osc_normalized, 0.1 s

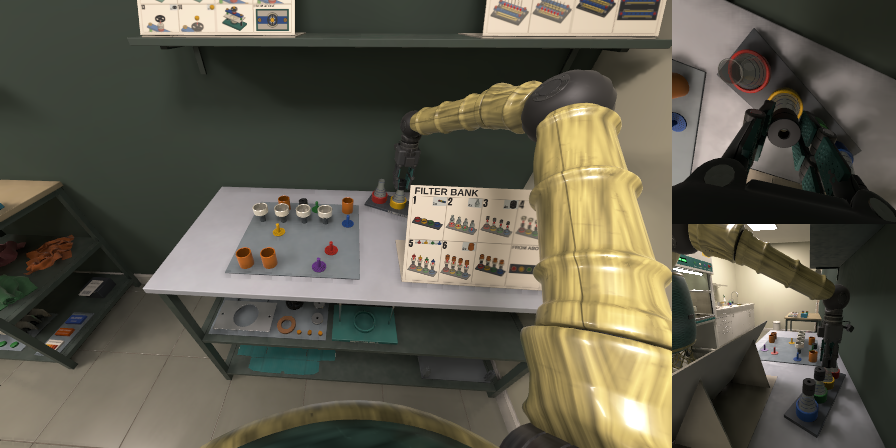R 927 -474 127, 0 0 -100, -20 -98 0, 34. Base. Head -13 40. Camera 133 -20 645, 75 -17 -64, -22 -98 0

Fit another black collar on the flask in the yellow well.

[0.001, 0.000, -0.015, 0.000, 0.000, 0.000, 0.53, 0.000, 0.000, 0.000, 0.000, 0.000]
